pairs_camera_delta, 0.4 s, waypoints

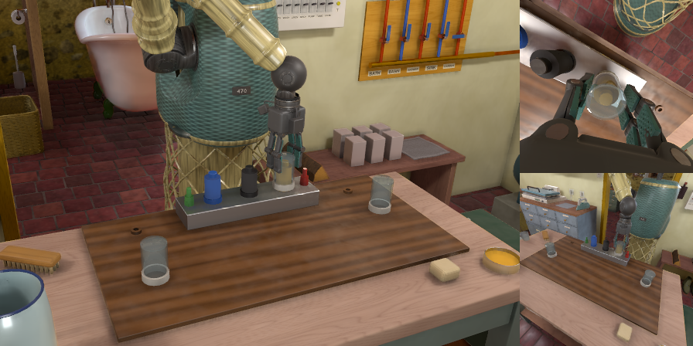R 63 -31 1484, -3 90 43, 81 -23 54, 52. Camera 731, 3 -91 -42

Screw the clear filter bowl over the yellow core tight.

position x=+3 y=+1 z=-1 rotation rx=-1.9 ry=+43.2 rz=+20.1 grip=-10
